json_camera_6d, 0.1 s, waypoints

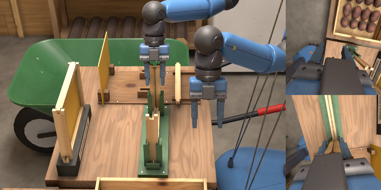R 40 -45 1562, 3 96 29, -100 1 7, 38. L 172 74 1275, 3 95 30, -100 0 7, 56. Base. Camera 1052, -4 -80 -60
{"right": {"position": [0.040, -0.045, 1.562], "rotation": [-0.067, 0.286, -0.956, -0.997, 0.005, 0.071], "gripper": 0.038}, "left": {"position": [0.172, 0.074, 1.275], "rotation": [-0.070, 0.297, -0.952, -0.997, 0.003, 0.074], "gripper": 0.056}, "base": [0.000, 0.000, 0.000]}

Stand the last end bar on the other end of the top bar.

{"right": {"position": [0.042, -0.032, 1.572], "rotation": [-0.072, 0.291, -0.954, -0.997, -0.002, 0.075], "gripper": 0.028}, "left": {"position": [0.172, 0.074, 1.275], "rotation": [-0.073, 0.287, -0.955, -0.997, -0.005, 0.074], "gripper": 0.056}, "base": [0.000, 0.000, 0.000]}
